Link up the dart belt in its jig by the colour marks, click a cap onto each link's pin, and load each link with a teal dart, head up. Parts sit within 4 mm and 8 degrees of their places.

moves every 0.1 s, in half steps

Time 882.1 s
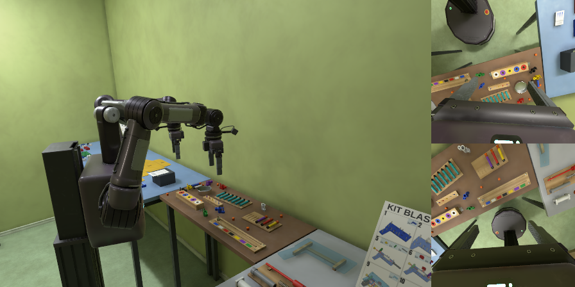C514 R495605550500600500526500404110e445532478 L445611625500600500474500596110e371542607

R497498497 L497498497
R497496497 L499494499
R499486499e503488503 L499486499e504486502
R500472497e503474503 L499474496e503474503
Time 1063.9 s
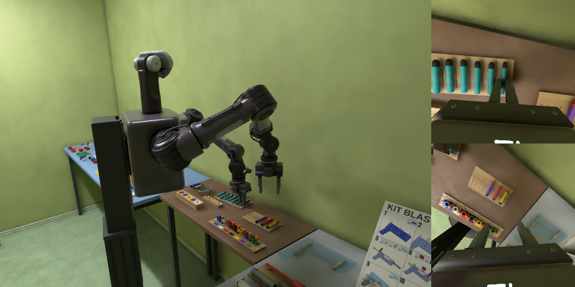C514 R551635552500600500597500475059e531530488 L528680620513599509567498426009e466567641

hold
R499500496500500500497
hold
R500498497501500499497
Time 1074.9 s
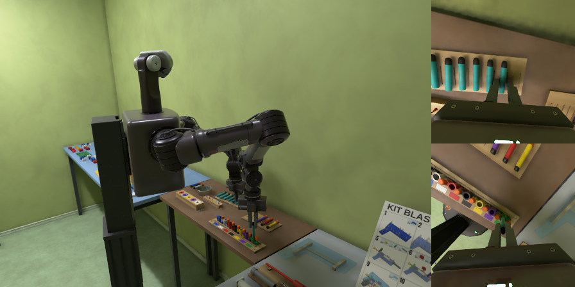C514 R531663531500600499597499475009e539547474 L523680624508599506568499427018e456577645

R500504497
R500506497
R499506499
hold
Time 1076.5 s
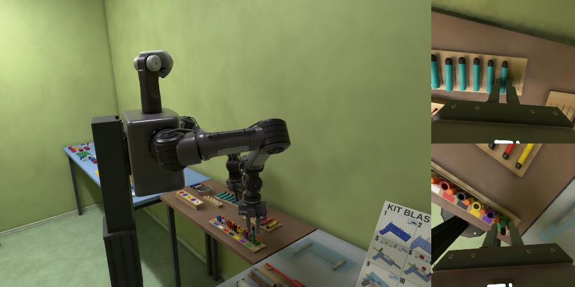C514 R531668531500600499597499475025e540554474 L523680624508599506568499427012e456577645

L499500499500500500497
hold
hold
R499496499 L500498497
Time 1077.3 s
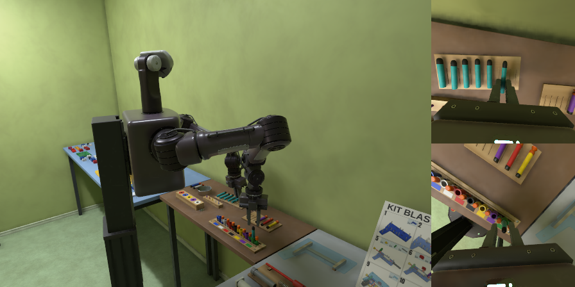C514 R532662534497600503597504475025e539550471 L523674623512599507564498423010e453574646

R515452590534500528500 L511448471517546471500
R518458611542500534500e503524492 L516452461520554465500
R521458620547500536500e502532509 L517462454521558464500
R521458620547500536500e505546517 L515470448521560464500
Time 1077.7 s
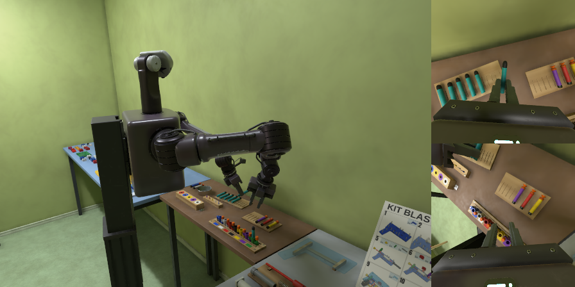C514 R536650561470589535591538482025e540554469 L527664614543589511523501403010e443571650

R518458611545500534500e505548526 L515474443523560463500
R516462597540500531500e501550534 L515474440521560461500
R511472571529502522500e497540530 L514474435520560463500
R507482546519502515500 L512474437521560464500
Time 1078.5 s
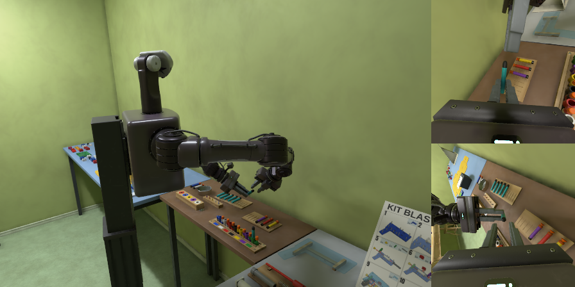C514 R540643582452567557579561496025e540566476 L532654592578560484457533416010e432572651

L502492485
L497500494500504497500
hold
L499500499
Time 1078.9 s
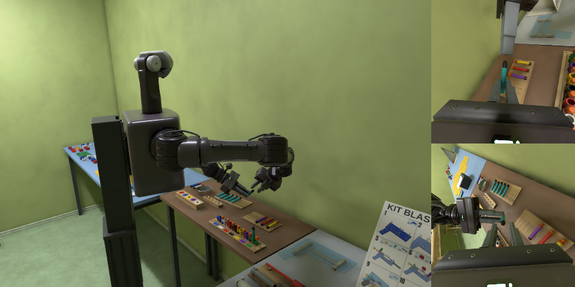C514 R540643582452567557580560495025e540566476 L533654590580557480454536419010e432573651

hold
R494504503
R488510508499500499500
R484518515499502496500
R479522519499502496500 L499498499
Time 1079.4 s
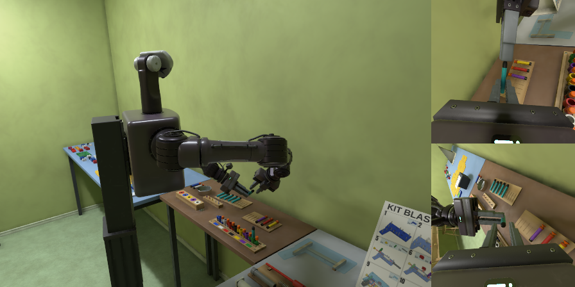C514 R538645584454568557580559495025e540567477 L533654590580557480454536419010e433573651

R481518515499500496500
R488512511499500496497
R493506504
hold
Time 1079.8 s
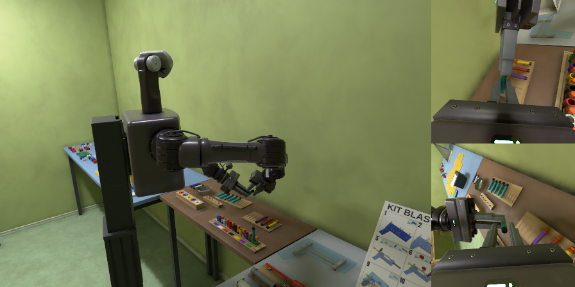C514 R535649587456570556582557494022e539569480 L533654590580557480454536419010e433573651

R500498497500500500497
hold
R497498497500500500497
R497498497
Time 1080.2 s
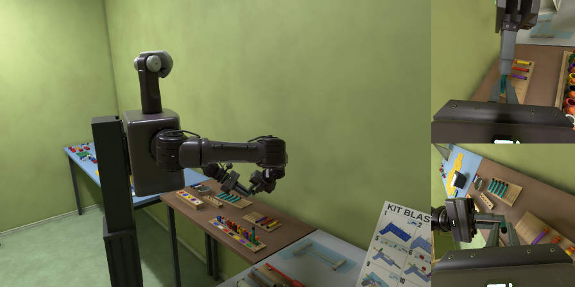C514 R535649587456570556582557494016e539569480 L533654590580557480454536419010e433573651

R497498497501500501497
hold
R497498497500500500497
hold
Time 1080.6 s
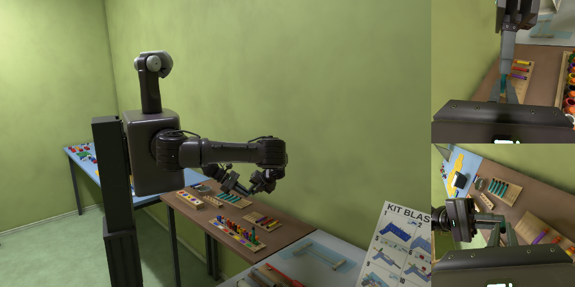C514 R535649587455569557581558494012e539569480 L533654590580557480454536419010e432573651

hold
L499498499501500501509
R499498499500500500497
hold
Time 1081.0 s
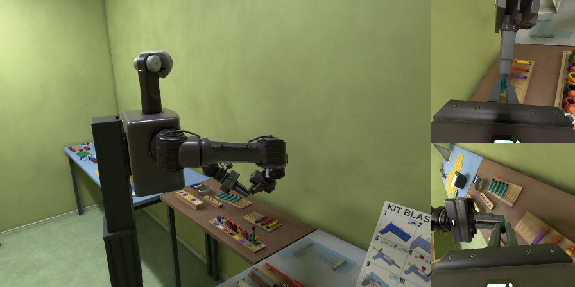C514 R535649587455569557582558494010e539569480 L533654590579558480453536419011e432572651

L500500497
hold
hold
R497498494 L496498498
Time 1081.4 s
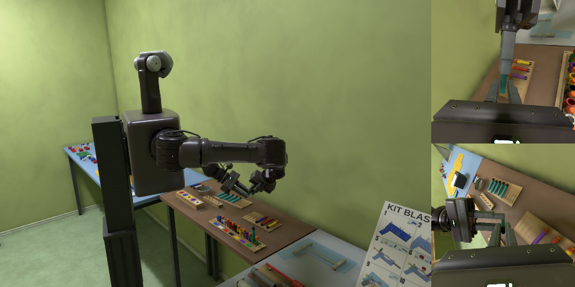C514 R535649587455569556581558494009e539569480 L533654590579558480454536419019e433573651

R499494484497500497500 L487492501
R500492467490500493500 L477486508499496501500
R490500436479500484500 L478496523494482511500
R477512410468500475500e503448470 L484512536489466521500
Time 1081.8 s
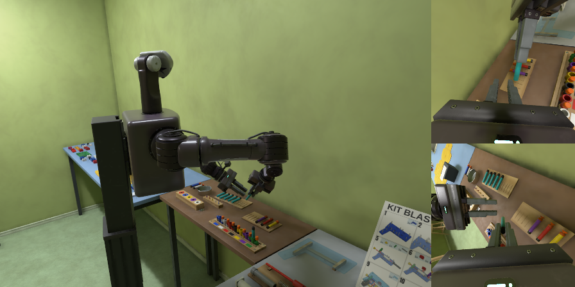C514 R534649577462579548586549488010e540564476 L529653594577562486460531414019e428571652

R473516391459500467500e501438477 L487520548485454528500
R474516383453500464500e498440491 L486526556480448532500
R472516379452500466500e496446501 L485528557479446533500
R474514383455500466500e494454514 L482528557480444535500
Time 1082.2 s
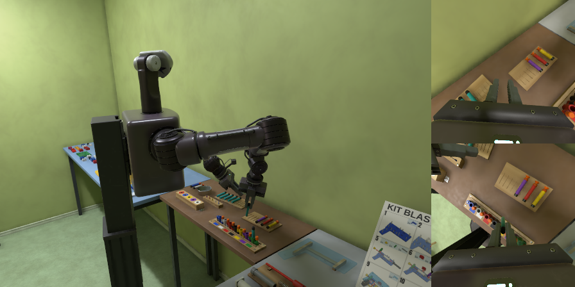C514 R528652552486597518595518476010e539551472 L526659607563578503492510401019e430570652

R479510400462500470500e495468521 L482526557482444536500
R483508423470500479500e496478525 L481526556480444535500
R489518456482498489500 L481528553480444535500
R495528486 L480528552482444536500
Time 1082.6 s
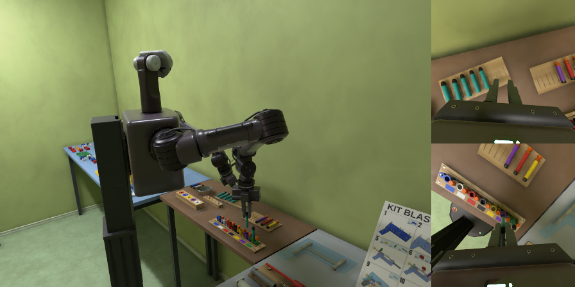C514 R525655538500600501597500475010e539547476 L522665618541591511527499404019e438569651

R499526499499500499500 L480526549480446535500
R499516499 L478522544482448533500
R497508497 L482518536485456528500
R497504497 L486514526489468521500
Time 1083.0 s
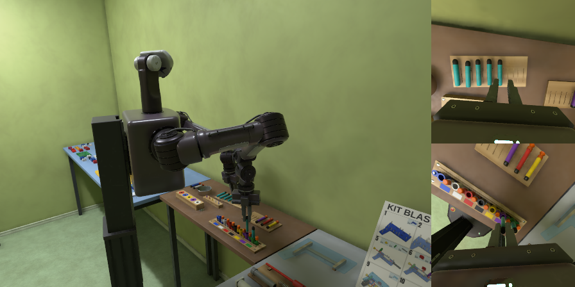C514 R525659538500600500597500475010e539549477 L518670629512599507564498423019e446570649

R499502499 L491518514494482511500
L497522503
L499520499
L499512499
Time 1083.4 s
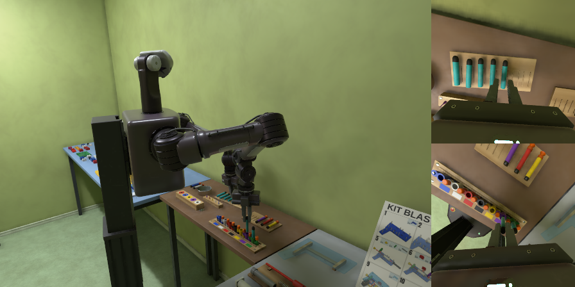C514 R525660538500600500597500475010e539550478 L517675630508600505568498427019e449572648

L500506497
hold
hold
hold
R497506497497500500500 L500508497
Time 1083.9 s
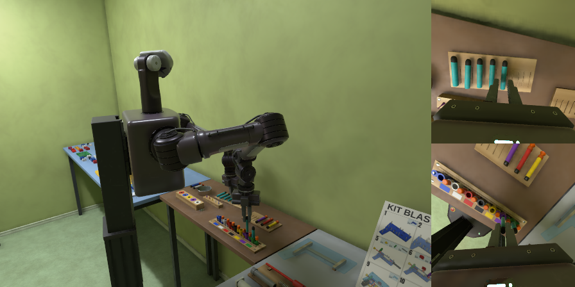C514 R525660538500600500597500475010e539550478 L518676630509599506568498427019e449573648

R497510497496500501500 L502518496
R499510499496500501500 L500522497e516506494
R501506499 L500518497
R500504497 L500510497
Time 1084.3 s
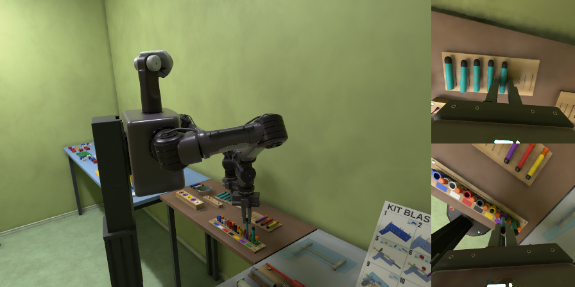C514 R525662538500600497597500475010e539551480 L518680630509599506568498427019e451574647

R499502499
R499504499
R500504500
R500504497
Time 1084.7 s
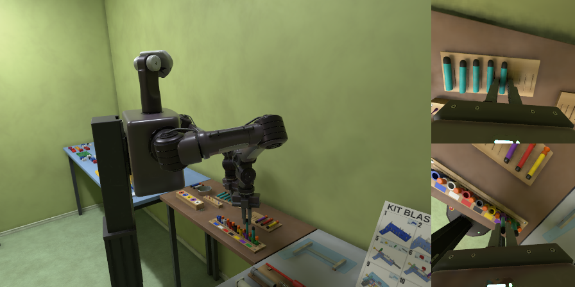C514 R525663539500600497597500475010e539552481 L518680630509599506568498427019e451574647

R499506496
R497506497
R499504499
hold
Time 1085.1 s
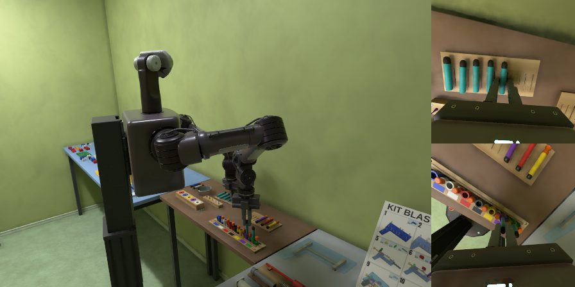C514 R525664538500600497597500475010e539553481 L518680630509599506568498427019e451574647

hold
hold
R499508499
R499516499
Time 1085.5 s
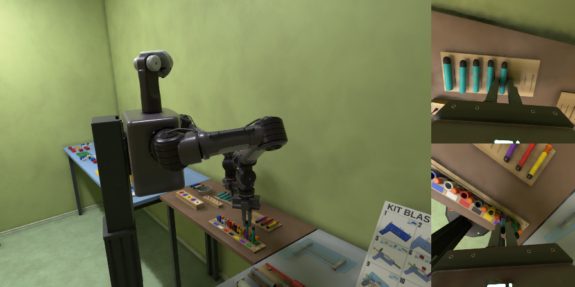C514 R525666538500600497597500475010e539553481 L518680630509599506568498427019e451574647

R499518499
R499516499500500500515 L497500497500500500497
hold
hold
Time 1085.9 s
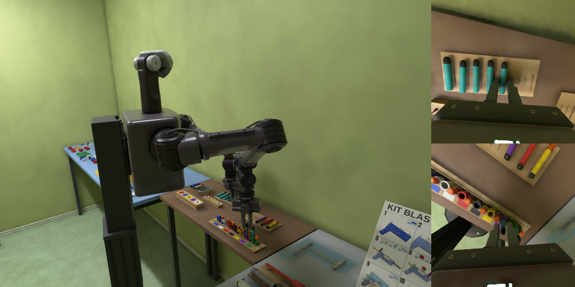C514 R525668539500600497597500475022e539555482 L518680630509599506568498427019e451574647

R500502497 L497500497500500500496
hold
L499500496500500500497
hold
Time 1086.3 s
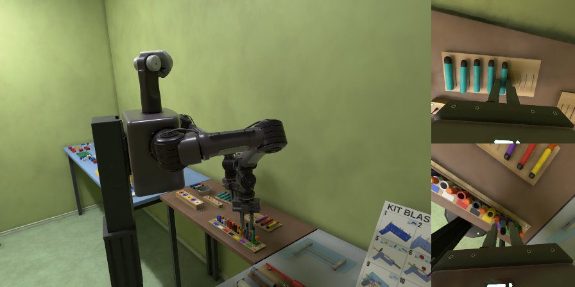C514 R525668539500600497597500475025e539556482 L518680630508599506568499427013e451574647

L500500497500500500497
hold
hold
R499496499 L500498497
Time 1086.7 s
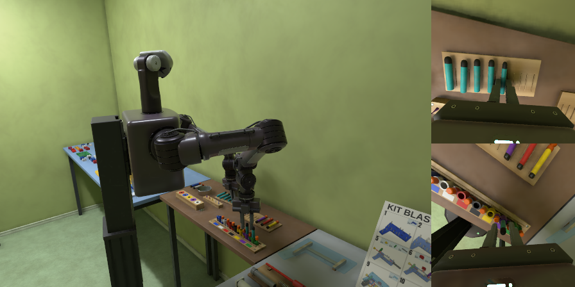C514 R525668539500600497597500475025e539555482 L518680630508599506568499427011e451574647

R499486499e498486504 L500484497
R500472500503500500500 L500466497500502497500
R501458513507500505500 L502452490506516489500
R503452533514500512500 L505446482514534479500
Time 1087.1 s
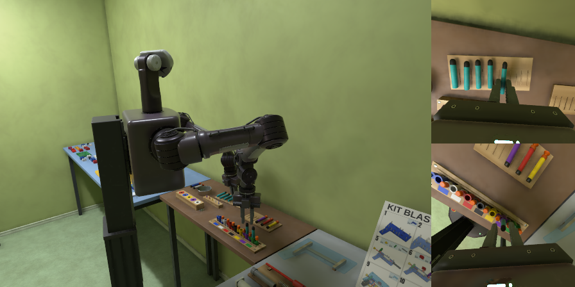C514 R526661541497600501597503475025e539552480 L519673628515599508561498421010e448572649

R510456564526500519500 L512448472518548470500
R516462588536500527500 L514454462520556465500
R519466600540500531500e503526486 L515462454521558464500
R517464601541502533500e503528494 L516468450521558464500
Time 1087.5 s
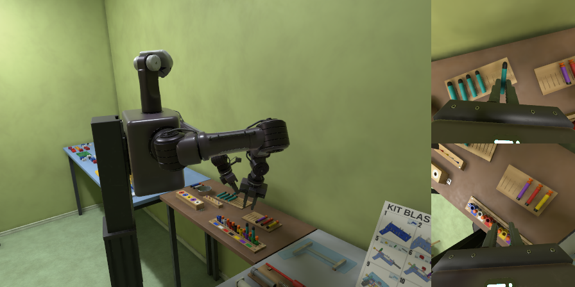C514 R529654558479595523594526478025e540554475 L521664622540591511528500404010e436569651

R519462600541502533500 L515474445521560464500
R519462597541500530500 L515474440521560461500
R515466587536500527500 L514472438521560461500
R513470570530500524500 L511472438521560464500
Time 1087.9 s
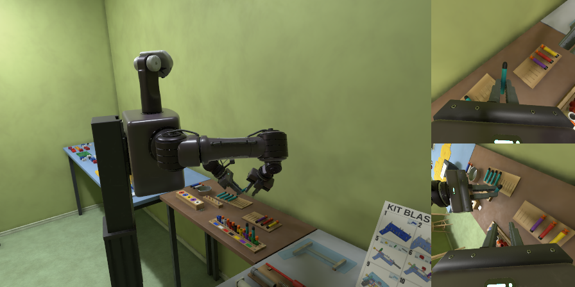C514 R533645582457575550584554490025e540563477 L525658608569573499480517404010e426570652

R509476551523502517500 L511476441520556465500e492504500
R506486533515502511500 L509480445517548468500
R502492514 L507482458514536476500
L502488473509524483500
